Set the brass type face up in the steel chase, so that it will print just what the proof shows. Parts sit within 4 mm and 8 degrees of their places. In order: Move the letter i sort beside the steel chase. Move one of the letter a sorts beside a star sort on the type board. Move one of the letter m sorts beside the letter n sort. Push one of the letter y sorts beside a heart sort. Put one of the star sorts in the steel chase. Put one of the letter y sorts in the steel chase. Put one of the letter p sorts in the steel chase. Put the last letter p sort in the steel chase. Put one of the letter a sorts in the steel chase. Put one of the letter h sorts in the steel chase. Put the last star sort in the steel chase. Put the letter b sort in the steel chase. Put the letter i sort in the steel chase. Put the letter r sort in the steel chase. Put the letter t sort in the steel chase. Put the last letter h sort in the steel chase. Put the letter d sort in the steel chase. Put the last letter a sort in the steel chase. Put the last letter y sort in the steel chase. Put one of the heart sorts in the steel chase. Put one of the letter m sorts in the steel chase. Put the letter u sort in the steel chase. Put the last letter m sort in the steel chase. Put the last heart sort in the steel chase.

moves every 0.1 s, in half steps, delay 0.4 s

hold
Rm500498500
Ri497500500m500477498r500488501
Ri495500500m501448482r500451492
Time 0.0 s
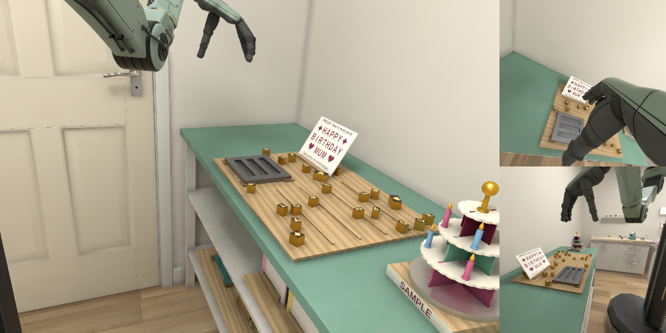C523 R478530531500600500600500509115t519487648i527625649m505626650r484626645e438521454

Ri493500499m502435455r502430465
Rm502452449r503439437
Rm502479463r504471444
hold
Rm501498492r500500491
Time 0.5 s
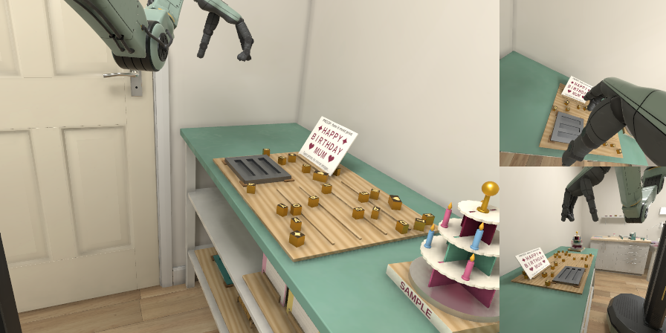C523 R478530531500600500600500509092t519487648i522624649m506574631r483578637e438521454

Ri499500500m500499494
R503502493501498498500t500503501i500497500
R509504484502496495500t500507501i500494500r500500499
R518510469504492491500t500510501i500491500
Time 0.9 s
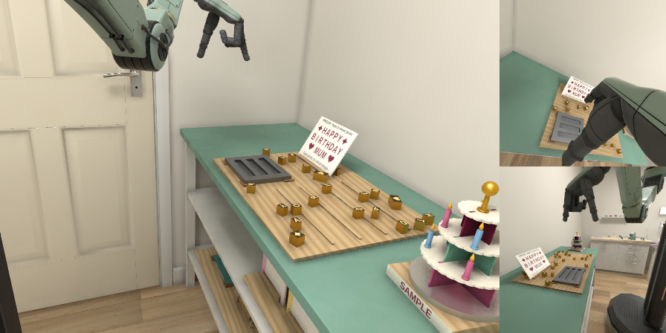C523 R478530531500600500600500509081t520487647i520621650m508553595r487549581e438521454

R526516452508488488500t500511501i500491500
R533520436509486484500t500510500i500490500
R539524423511486481500t500511500i500489500
R541526413511486481500t500510500i500489500
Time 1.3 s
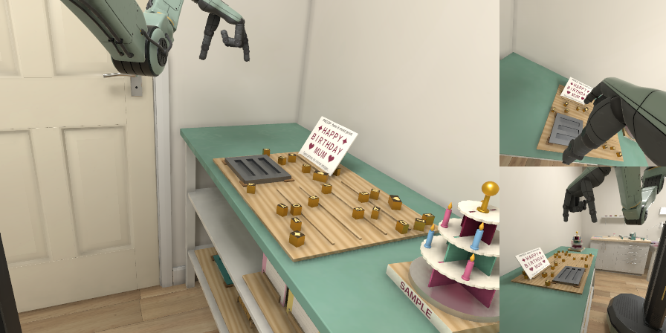C523 R480531528504600502599496512070t520494649i520614650m508552589r487549580e439526450

R542528407508490482500t500510500i500489500
R541528404507496485500t500510500i500489500
R537526403504500491500t500509500i500489500
R533524401501506494500t500509500i500489500
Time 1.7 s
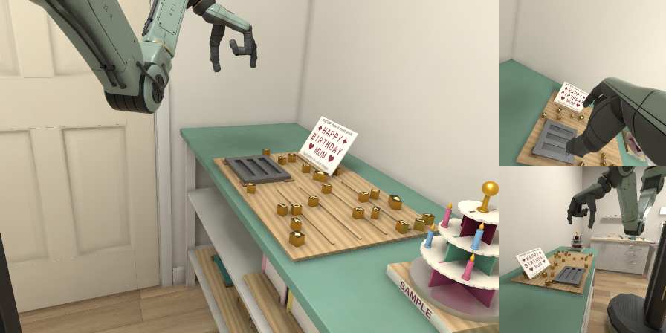C523 R489536512516598512596481522050t520507649i520601650m508552589r487549580e440544432

R532522400498512495500t500510500i500495500
R529522401495516498500t500510500i500494500
R527520400494518499500t500506500i500498500
R527520400495520502500t500506499i501489498m500500499r500500499
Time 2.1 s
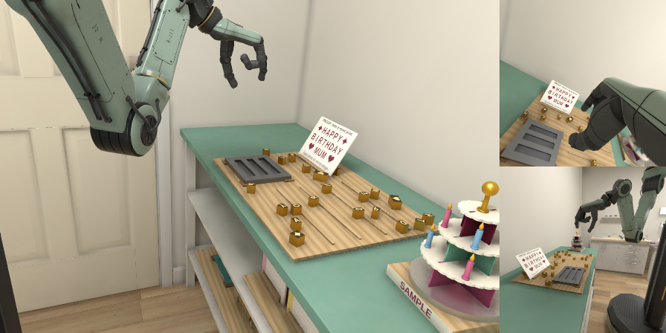C523 R498542491524596516594473522033t520518649i520587650m508552589r487549580e440557413

R525520400495520502500t500500499i500498500m500501500r500499500
R525518400493520501500t500503500
R525516400493522501500t500508499i500495499m500501500r500500499
R524516408493520501500t500500501i500501500m500500501r500501500
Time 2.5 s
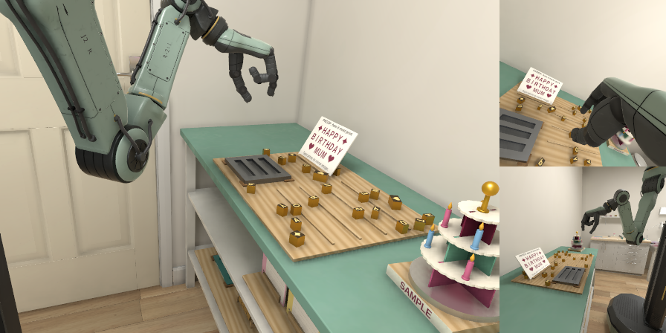C523 R504546468526596510596473511020t520527649i520582650m508552589r487549579e439562399

R521514424495516502500t499500500i500501500
R516510446495512502500i499505501r500500501
R510506467497508501500
R506504483498506499500
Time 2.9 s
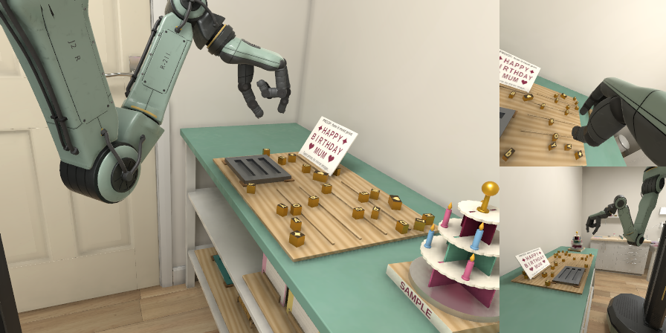C523 R510549448527596503596473499014t520532648i521578649m508553589r487548579e438564391

R501502492
hold
hold
hold
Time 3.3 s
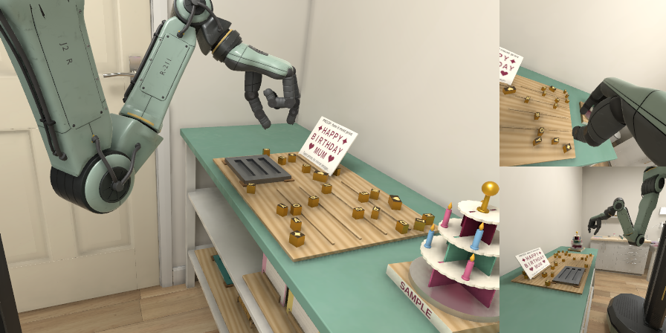C523 R513551437526597499596474492018t519530649i520581650m508553590r487548580e437566384

B500500499
B500500496
B500500491
B501500485
B501500479
B501500475
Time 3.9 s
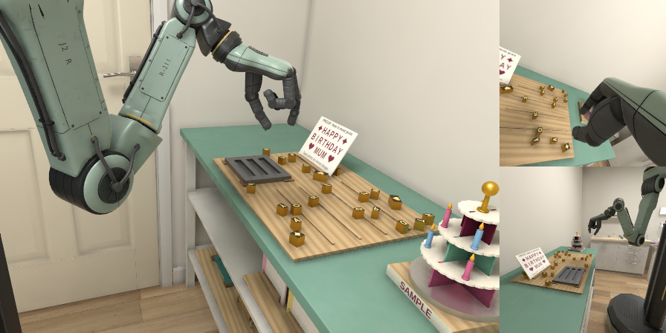C523 R513551436526597499596474491018t519530649i520581650m508553590r487548580e437566384

B501500470
R501500498 B501500466
B501500461
B501500457
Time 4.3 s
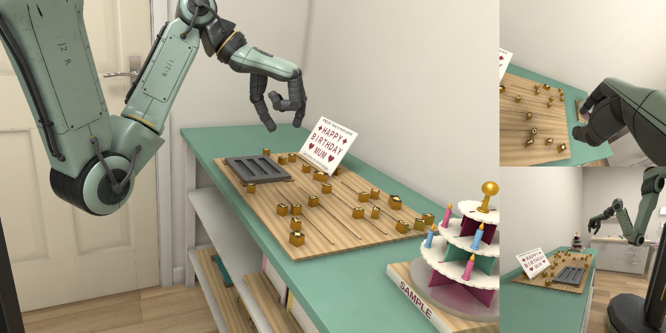C523 R517551431526597497596474487018t519530649i520581650m508553590r487548580e438566382

B501500454
B501500450
B502500446
B502500443
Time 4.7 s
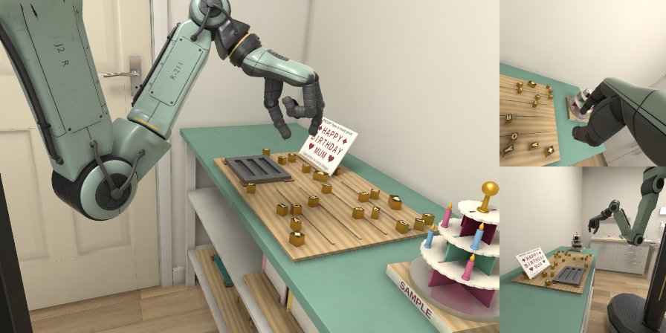C523 R524551418526597494593474476018t519530649i520581650m508553590r487548580e440566379

B502500440
B502500438
B502500436
B502500434
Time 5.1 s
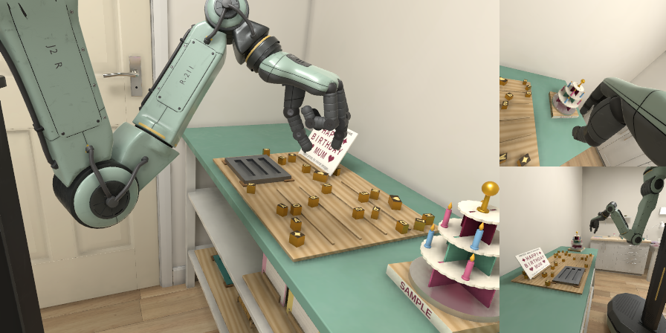C523 R531551399524597490588474461018t519530649i520581650m508553590r487548580e443566373

B502500432
B502500432
B502500431
B502500431
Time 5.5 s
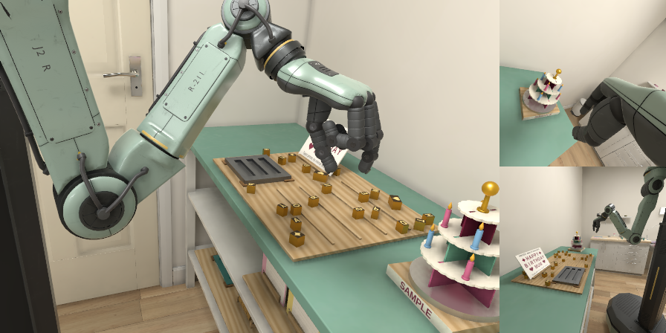C523 R536551374522597486579474445018t519530649i520581650m508553590r487548580e444566366

B502500431
B502500432
B503500432
B503500434
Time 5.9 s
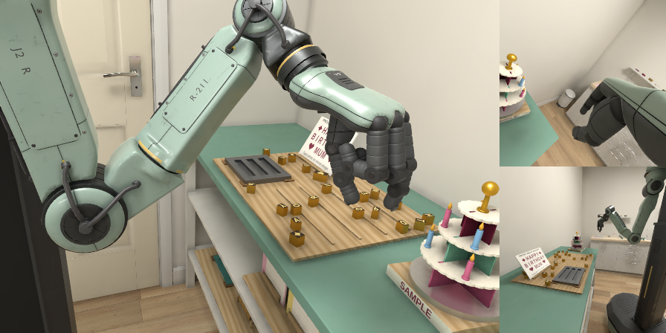C523 R535551347518597482566474429018t519530649i520581650m508553590r487548580e444566358

B502500436
B501500438
B502500440
B502500443
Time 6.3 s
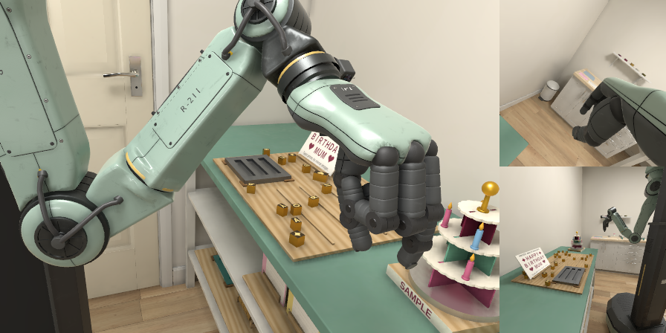C523 R529551320514597478549474417018t519530649i520581650m508553590r487548580e442566351

B502500446
B502500449
B502500453
B501500457
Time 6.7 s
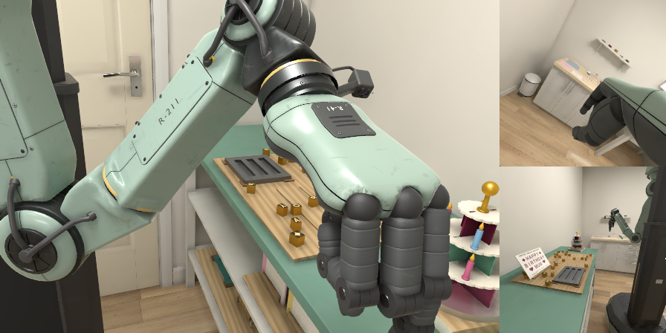C523 R519551298510597476533474409018t519530649i520581650m508553590r487548580e439566345

B501500462
B501500466
B501500470
B501500475
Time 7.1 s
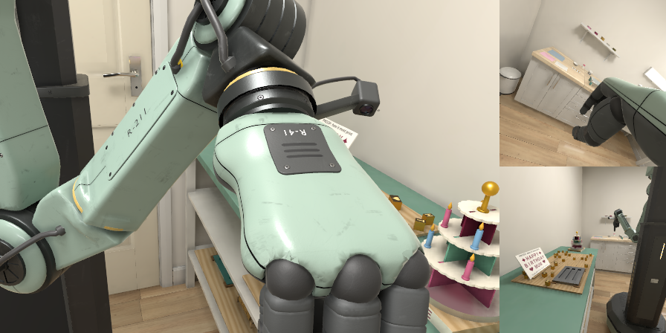C523 R508551282506597475518474405018t519530649i520581650m508553590r487548580e436566340

B501500480
B500500485
R502500501 B500500490
hold
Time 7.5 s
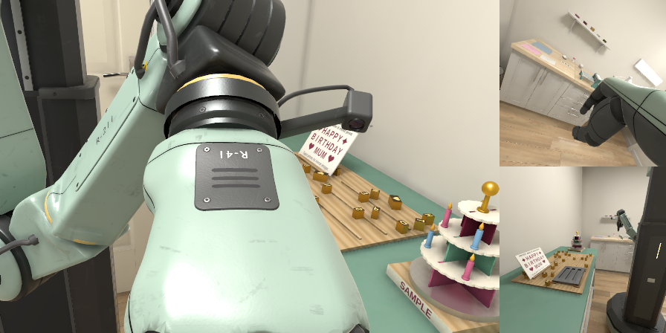C523 R499551272503597474509474404018t519530649i520581650m508553590r487548580e434566337

B498500499
B492500499
B485500498
R498496505500500500500 B478500497
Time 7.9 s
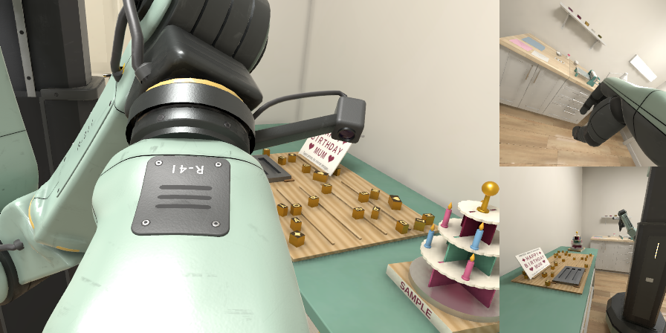C523 R496551269502597474505474404018t519530649i520581650m508553590r487548580e433566337

B471500496
B464500494
B459500493
R501500503 B454500492
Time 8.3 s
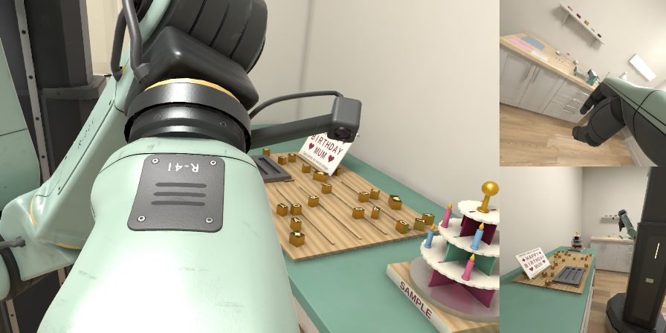C523 R494552272502597474504474403018t519530649i520581650m508553590r487548580e432566342

B449500491
B445500490
B442501490
B440501489
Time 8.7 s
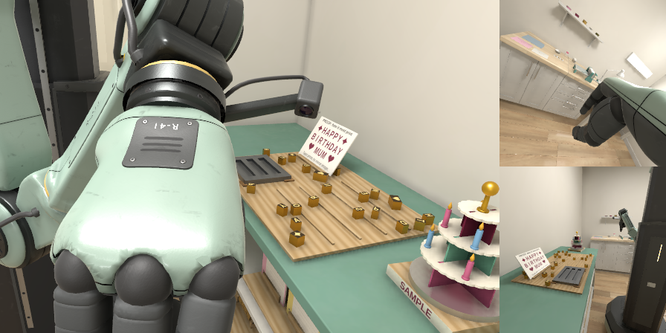C523 R489551287502597474502474403018t519530649i520581650m508553590r487548580e428566359

B438501490
B437500491
B438500490
B439501488
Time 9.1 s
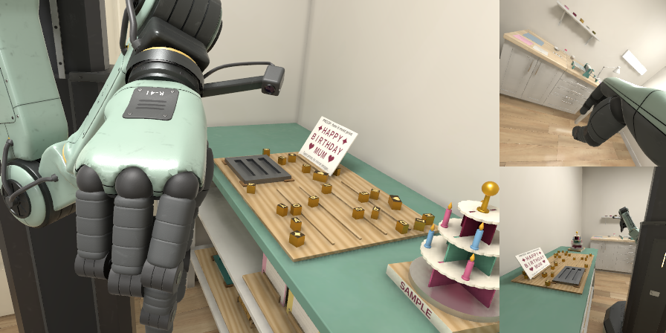C523 R481551309501597474499474403018t519530649i520581650m508553590r487548580e422566384

B441501488
B443500492
B446500492
B451501491
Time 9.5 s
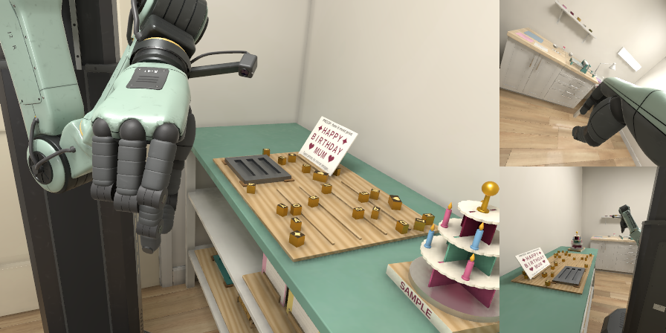C523 R475551332500597474497474403018t519530649i520581650m508553590r487548580e419566404

B456501491
B461500495
B467500496
B473500495
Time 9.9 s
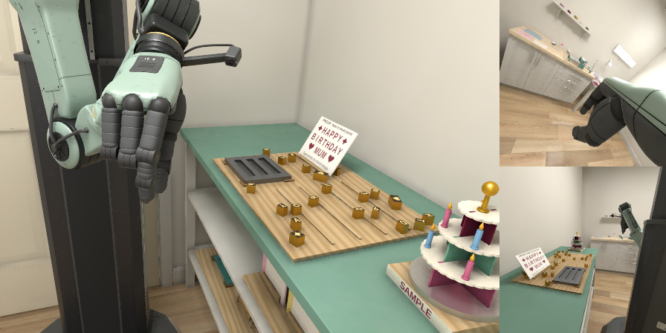C523 R467551357499597474493474404018t519530649i520581650m508553590r487548580e413566434

B480500496
B487500498
hold
B499500501
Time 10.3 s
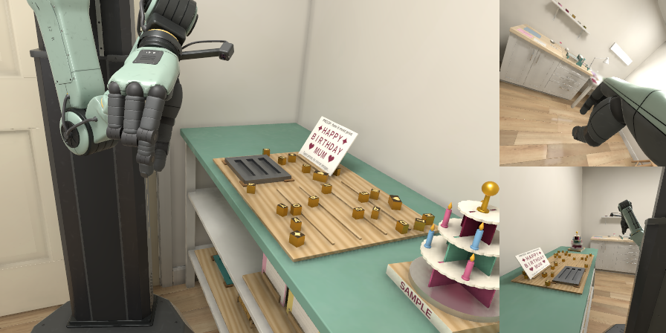C523 R464551371499597474492474404018t519530649i520581650m508553590r487548580e412566446

B500500506
B500500512
B500500517
B500500522
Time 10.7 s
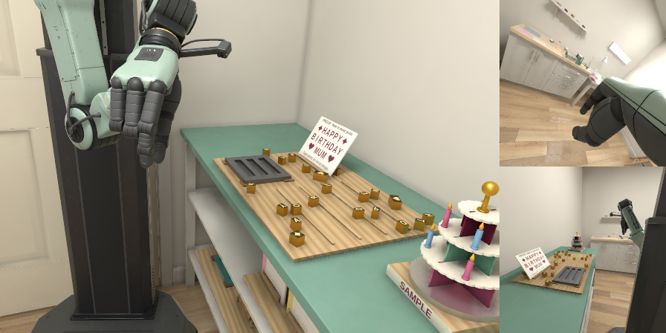C523 R463551377499597474491474404018t519530649i520581650m508553590r487548580e411566452

B500500527
B500500532
B500500536
B500500541
